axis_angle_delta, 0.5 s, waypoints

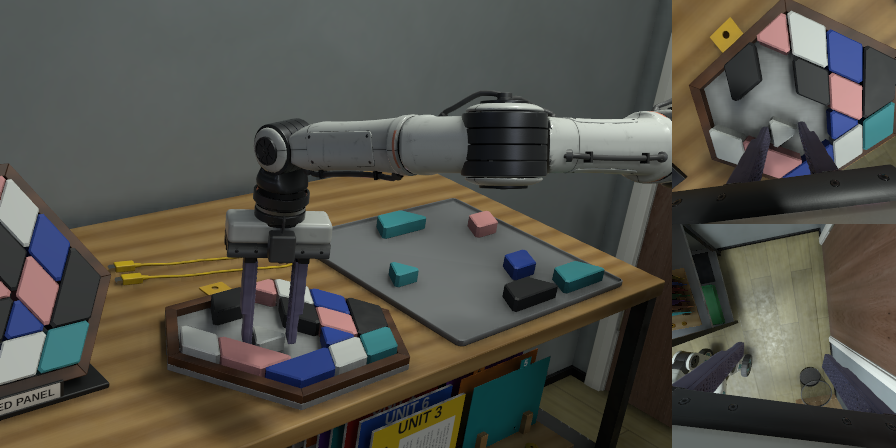R 484 -473 226, 0 0 -100, 0 -100 0, 128. L 245 683 36, -1 -1 -100, -20 -98 1, 47. Base. Camera -821 1101 692, 83 -39 -39, -37 -92 11

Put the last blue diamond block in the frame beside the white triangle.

right position: 0.0 0.0 0.0
left position: 0.3 -1.0 2.7; rotation: 0.64 -0.76 -0.10 0.1
base: 0.0 0.0 0.0
